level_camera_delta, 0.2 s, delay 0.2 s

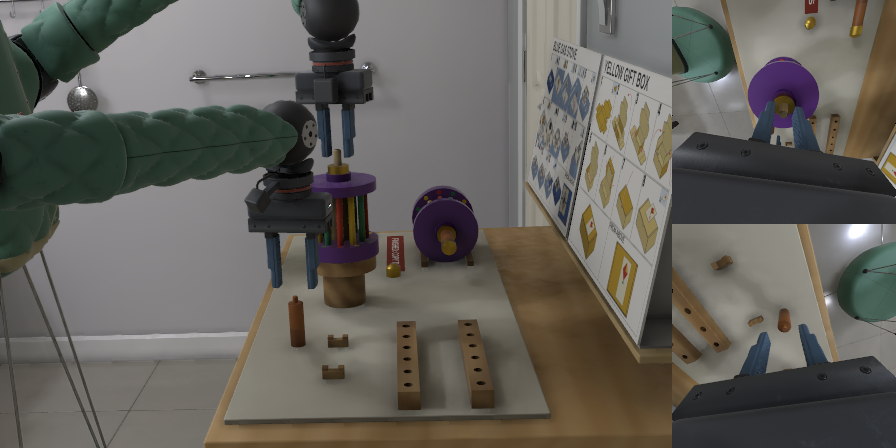R -79 401 1228, 0 100 -1, -97 0 22, 41. L -10 250 1405, 1 100 1, 93 0 -36, 25. Camera 509, -1 26 97, 100 5 0

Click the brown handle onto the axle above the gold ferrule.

R499503501500500500500 L505473554500500500500
